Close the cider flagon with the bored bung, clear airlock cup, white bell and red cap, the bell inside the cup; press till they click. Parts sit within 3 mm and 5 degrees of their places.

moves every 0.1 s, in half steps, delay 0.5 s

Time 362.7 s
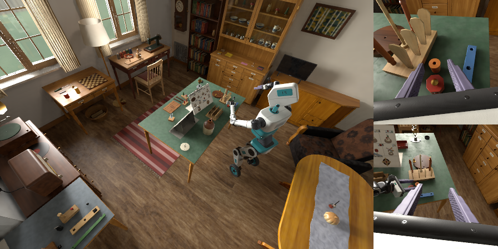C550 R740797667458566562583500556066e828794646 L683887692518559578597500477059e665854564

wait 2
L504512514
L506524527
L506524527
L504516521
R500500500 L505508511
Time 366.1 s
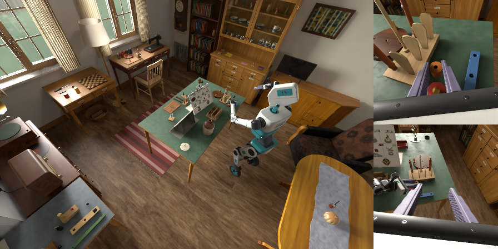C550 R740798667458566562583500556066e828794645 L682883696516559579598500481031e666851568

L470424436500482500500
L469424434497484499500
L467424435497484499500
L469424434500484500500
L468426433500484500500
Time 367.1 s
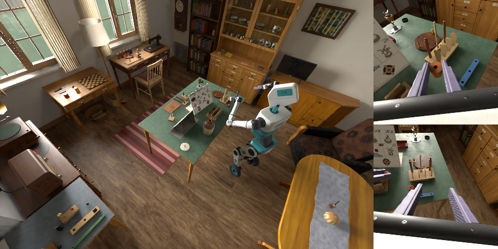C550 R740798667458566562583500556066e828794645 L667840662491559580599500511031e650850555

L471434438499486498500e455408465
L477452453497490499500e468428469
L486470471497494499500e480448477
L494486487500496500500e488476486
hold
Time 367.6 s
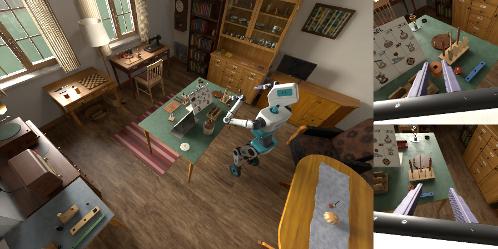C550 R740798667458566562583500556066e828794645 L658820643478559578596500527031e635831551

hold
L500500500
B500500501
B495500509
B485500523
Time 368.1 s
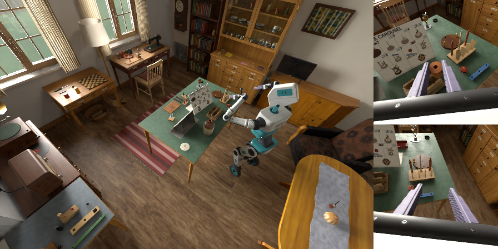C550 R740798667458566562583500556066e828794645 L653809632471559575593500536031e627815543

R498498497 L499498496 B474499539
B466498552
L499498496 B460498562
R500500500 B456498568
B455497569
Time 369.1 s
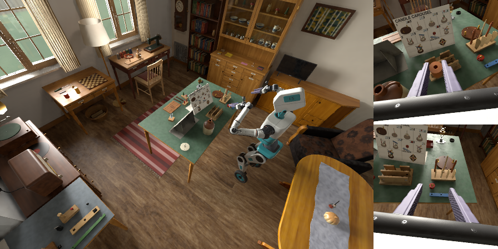C550 R721798641444566551567500574066e813794642 L645809587454559566582500557031e639815500

R501502504
R501502504 L499502506
hold
hold
hold
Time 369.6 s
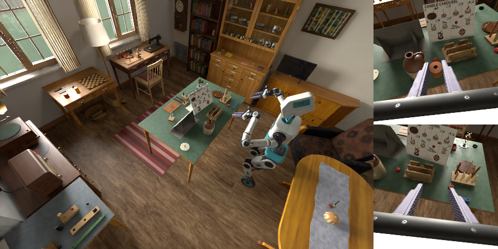C550 R712797618436566540553500585066e801794635 L647808551443559557570500571031e659815460

hold
hold
L484508494
L464520488
L439534480
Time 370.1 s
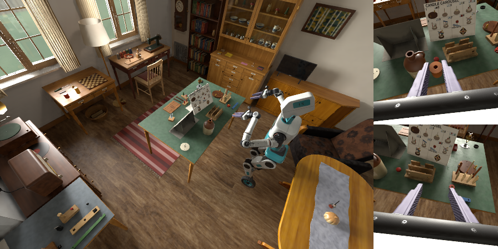C550 R712797618436566539552500585066e801794635 L647809551442559556570500571031e660815460

L419544474500498500500
L409548474
L409550478
L408550484501498502500
L410550490
L413552502500498500500
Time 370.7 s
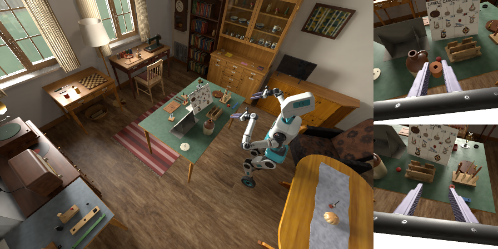C550 R712797618436566539552500585066e801794635 L637814548443559556570500571031e662820450

L419548512
L444536517
L468520516
L487508513
hold
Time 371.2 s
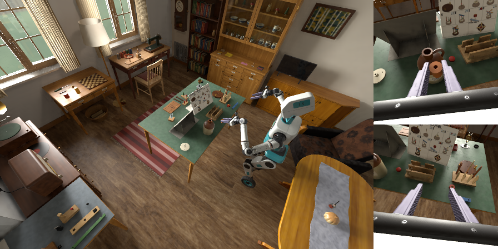C550 R712797618436566539552500585066e801794635 L614826543442559556569500572031e665824442

L499500503
hold
hold
hold
L500500500500498500500
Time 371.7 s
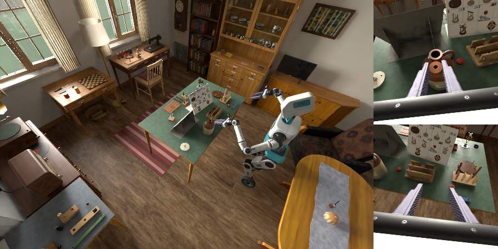C550 R712797618436566539552500585066e801794635 L601835546441559555569500573031e664827446

L498500501
L490500511
L476500523
L462500537
L453500545
L455500541
L462502537
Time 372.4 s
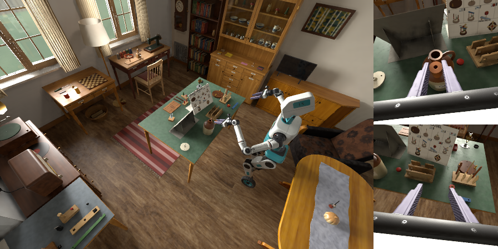C550 R712797618436566539552500585066e801794635 L601835547441559555568500573031e664827446

L473506525
L484510515
L492514505
L497514502
L500516500
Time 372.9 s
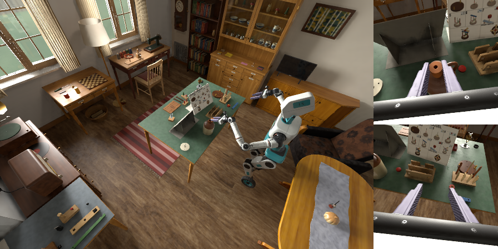C550 R712797618436566539552500585066e801794635 L590835557441560555568500573031e662825461

L500516500
L500516500
L500514500
L500510500
hold
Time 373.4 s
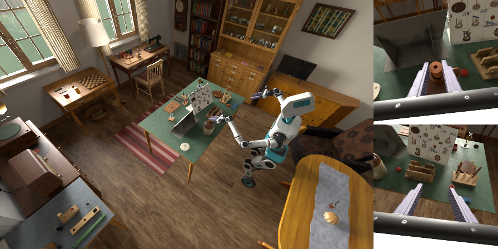C550 R712797618436566539552500585066e801794635 L586838560441559555568500573031e662826463

hold
L500510500499502498500
L502516499498502497500
L502522499497500495500
L502528499
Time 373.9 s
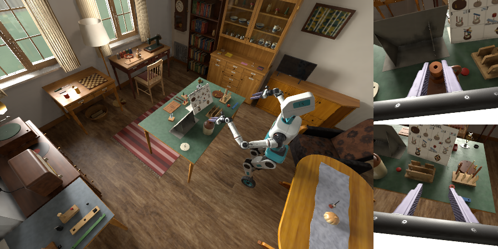C550 R712797618436566539552500585066e801794635 L586841560441559555568500574031e663827463

L502534499494500494500
L502536499
L502536499
L502532499
L502532499494500494500
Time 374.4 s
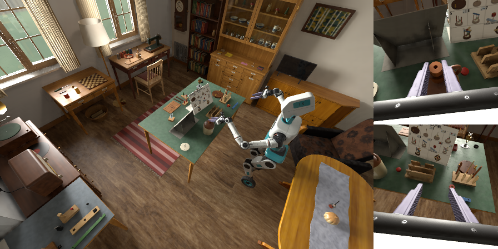C550 R712797618436566539552500585066e801794635 L586842560441559555568500573031e663828463

hold
L502530499
L502516499496500498500
L500504500500500500524
L500500500
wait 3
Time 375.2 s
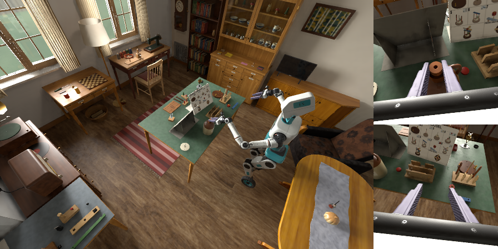C550 R712797618436566539552500585066e801794635 L586843560441559555568500573031e663828463

L501500502
hold
hold
L511490491
L523476480
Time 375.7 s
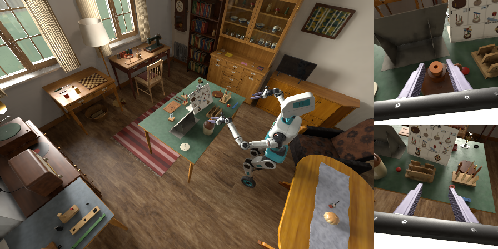C550 R712797618436566539552500585066e801794635 L586843560441559555568500573055e663828463

L540458469
L555444464499500498511
L566438466
L574438471496498498500
L579442475
L580444476497500495500
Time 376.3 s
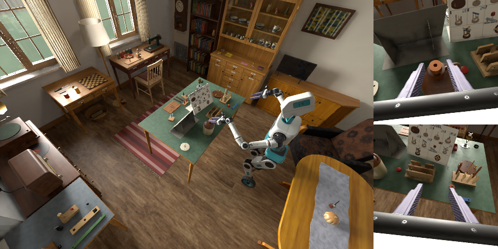C550 R712797618436566539552500585066e801794635 L589841558441559555568500573055e663828460

L582446475497500495500
L583448477
L584448479498498497500
L584448479497498495500
L586448478e493460512
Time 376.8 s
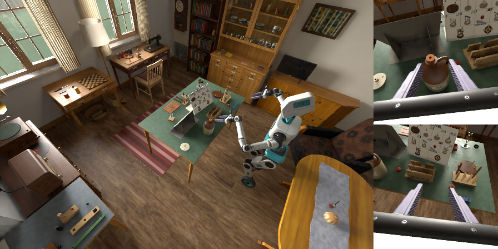C550 R712797618436566539552500585066e801794635 L607825550441560553567501574066e662823451

L586450478498500497500e495442503
Re500500500 L582452480496500498500e498424494
L575456482496500498500e502420492
L556468487498500497500e505434490
L537480490e506454491
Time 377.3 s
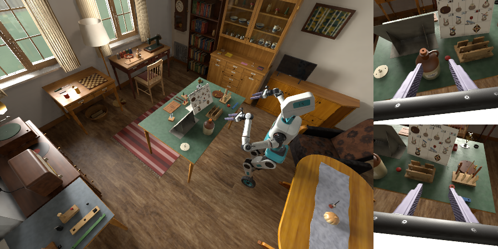C550 R712797618436566539552500585066e801794635 L630811543442563552567500575066e661816451

Le504476495
L504498499499500498500
hold
hold
hold
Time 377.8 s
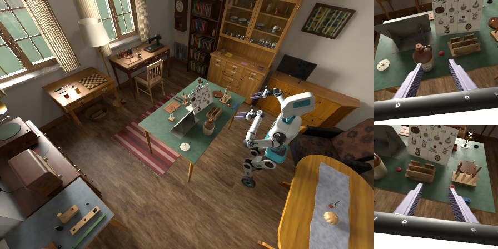C550 R712797618436566539552500585066e801794635 L650799538443565550566501575066e661798450

hold
L500500500 B501500503
B502500511
B503500524
L499500498 B504500537
R498500497 B506500548
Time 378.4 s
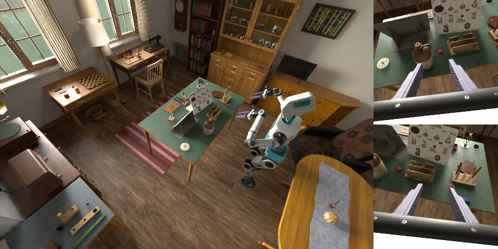C550 R712797618436566539552500585066e801794635 L652798537443566550566500575066e661796449

L498500497 B508500558
R497500499 B509501565
B509501571
L502500499 B509501574
L502500499 B509501576
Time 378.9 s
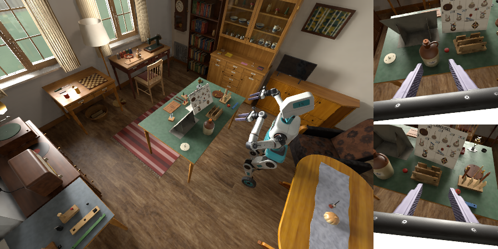C550 R699797611432566532543500590066e785794637 L648797524438566543558500582066e666796438

R500500500 B509501575
B509500571
B508500565
B507500558
B506500549
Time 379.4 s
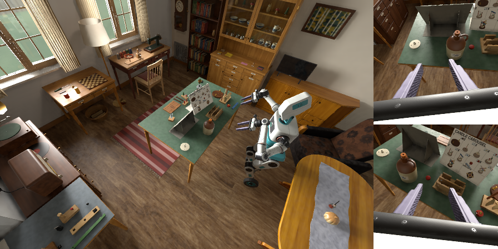C550 R671797590426566515520500598066e753794637 L642797493430566527537500593066e679796416

B505500538
R501500502 L499500503 B503500526
R502500503 B502500513
L501500504 B503500506
L499500503 B507500508
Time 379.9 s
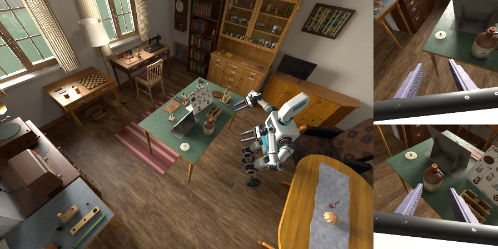C550 R649797561425566497495500600066e715794626 L645798461425566509513500599066e701796394

B514501516
B522501525
L498502497 B529501534
B536501542
L499500498 B542502549
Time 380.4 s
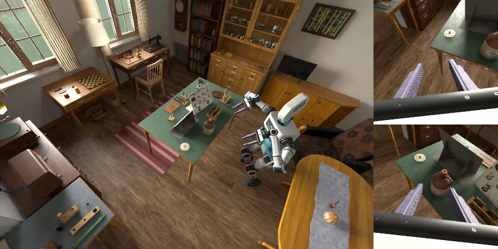C550 R644797553425566491488500599066e703794621 L647798452425566504505500600066e709796389

R498500497 B548502555
B552503561
B557503566
R499500498 B561504571
L501502497 B564505575
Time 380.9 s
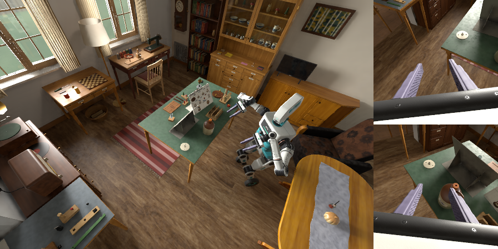C550 R624797536427566482476500597066e679794612 L640797436425566495493500600066e709796382

B567505579
B569505581
B570505582
B570505582
B569505581
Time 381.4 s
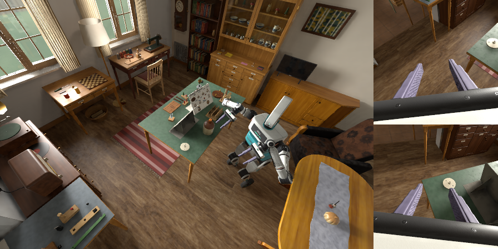C550 R591797494434566465453500588066e627794583 L631797401428566476469500595066e711796366

R502500499 B568506580
B566505578
B564504575
B561504570
B557504566
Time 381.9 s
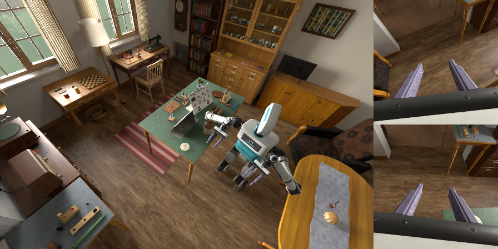C550 R566797432448566446428500570066e574794529 L633798356439566456441500581066e720796348

B551503561
L501498502 B546502554
R501498504 L499498503 B541502547
B535501540
B528501533
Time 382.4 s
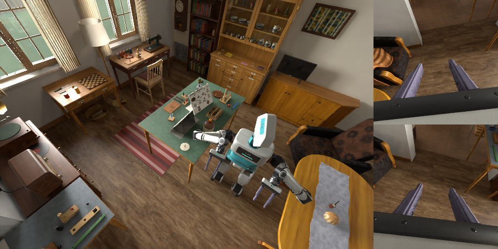C550 R561798371465566434412500547066e541794464 L646798317454566440421500561066e732796333

L499498503 B520500525
R499498503 B513500516
R498498504 B507500508
L498500501 B505500499
L498500501 B509500489
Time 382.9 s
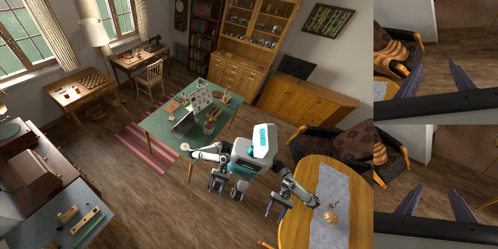C550 R567798331478566428404500530066e529794416 L661798294466566433411500545066e743796325

B518500478
R496502498 B528499468
B537498459
R497502499 L496500498 B545498451
B551498443
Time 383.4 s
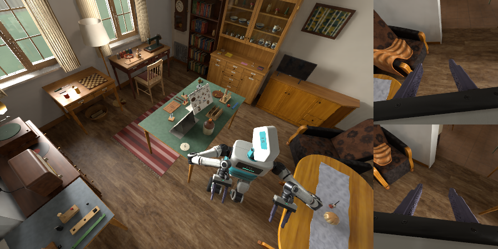C550 R569797323480566427403500526066e528794403 L663797289468566432409500542066e746796323

B557497436
R498502501 L497502499 B561496431
B565495427
B567495423
B569495421
